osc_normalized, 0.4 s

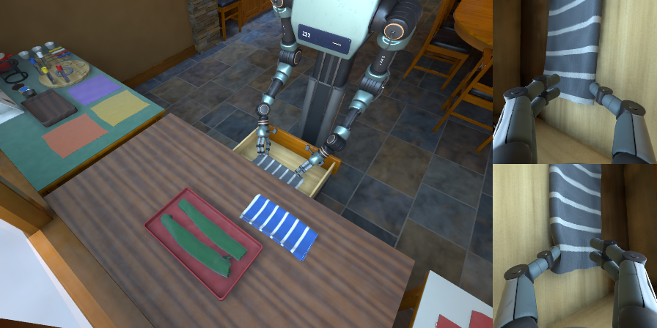R 339 -94 694, 50 47 -73, 83 -1 56, 44, tips 0 -31 146, 12 30 147, -12 30 147. L 337 130 695, 51 -38 -77, -83 0 -56, 44, tips 0 31 146, 12 -30 147, -12 -30 147. Base. Camera 1107 376 1724, -49 -38 -78, -61 79 0

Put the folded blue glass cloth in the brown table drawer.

[0.058, -0.003, 0.277, -0.005, 0.087, -0.001, 0.41, 0.000, 0.028, -0.003, 0.000, -0.021, -0.003, 0.000, -0.020, -0.003, 0.064, -0.003, 0.273, 0.002, 0.075, 0.000, 0.41, 0.000, -0.023, -0.003, 0.000, 0.024, -0.003, 0.000, 0.021, -0.003, 0.000, 0.000, 0.000]
